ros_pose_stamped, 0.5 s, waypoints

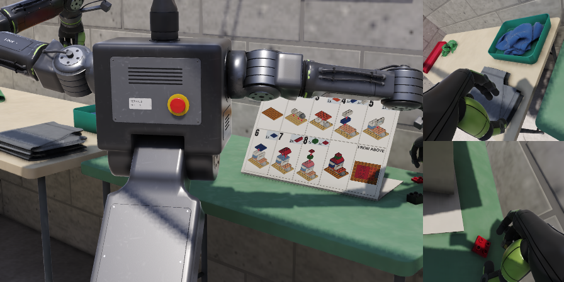R 414 -641 28, 1 0 -100, 90 43 1, 32, tips 15 15 108, 16 79 108, 6 44 74, -10 41 66, -22 39 59. L 451 376 314, 0 0 -100, -93 -36 0, 41, tips 15 -19 124, 24 -75 125, 7 -75 125, -10 -40 66, -21 -39 60. Base. Camera -1362 -353 564, 95 17 -25, 17 -98 -1
right_pose: {position: {x: 0.4137, y: -0.6414, z: 0.0284}, orientation: {x: 0.533, y: 0.846, z: 0.004, w: 0.004}}
right_gripper: {position: 0.0317}
right_thumb: {thumb_x: 0.0154, thumb_y: 0.0146, thumb_z: 0.1082}
right_index: {index_x: 0.0157, index_y: 0.0790, index_z: 0.1083}
right_middle: {middle_x: 0.0062, middle_y: 0.0437, middle_z: 0.0743}
right_ring: {ring_x: -0.0096, ring_y: 0.0406, ring_z: 0.0665}
right_little: {little_x: -0.0215, little_y: 0.0394, little_z: 0.0595}
left_pose: {position: {x: 0.4506, y: 0.3758, z: 0.3142}, orientation: {x: 0.824, y: -0.567, z: 0.000, w: 0.001}}
left_gripper: {position: 0.0409}
left_thumb: {thumb_x: 0.0152, thumb_y: -0.0188, thumb_z: 0.1241}
left_index: {index_x: 0.0239, index_y: -0.0746, index_z: 0.1253}
left_middle: {middle_x: 0.0068, middle_y: -0.0747, middle_z: 0.1251}
left_ring: {ring_x: -0.0096, ring_y: -0.0403, ring_z: 0.0657}
left_little: {little_x: -0.0213, little_y: -0.0392, little_z: 0.0596}
base: {forward: 0.0000, left: 0.0000, turn_left: 0.000}

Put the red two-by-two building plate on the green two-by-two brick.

right_pose: {position: {x: 0.4104, y: -0.6355, z: 0.0156}, orientation: {x: 0.532, y: 0.846, z: 0.004, w: 0.005}}
right_thumb: {thumb_x: 0.0153, thumb_y: 0.0146, thumb_z: 0.1081}
right_index: {index_x: 0.0156, index_y: 0.0791, index_z: 0.1083}
right_middle: {middle_x: 0.0059, middle_y: 0.0438, middle_z: 0.0747}
right_ring: {ring_x: -0.0097, ring_y: 0.0407, ring_z: 0.0666}
right_little: {little_x: -0.0205, little_y: 0.0395, little_z: 0.0594}
left_pose: {position: {x: 0.4517, y: 0.4116, z: 0.3327}, orientation: {x: 0.833, y: -0.554, z: 0.001, w: 0.001}}
left_gripper: {position: 0.0408}
left_thumb: {thumb_x: 0.0154, thumb_y: -0.0190, thumb_z: 0.1241}
left_index: {index_x: 0.0239, index_y: -0.0745, index_z: 0.1253}
left_middle: {middle_x: 0.0068, middle_y: -0.0746, middle_z: 0.1251}
left_ring: {ring_x: -0.0096, ring_y: -0.0402, ring_z: 0.0651}
left_little: {little_x: -0.0207, little_y: -0.0389, little_z: 0.0597}
base: {forward: -0.0001, left: 0.0003, turn_left: 0.000}
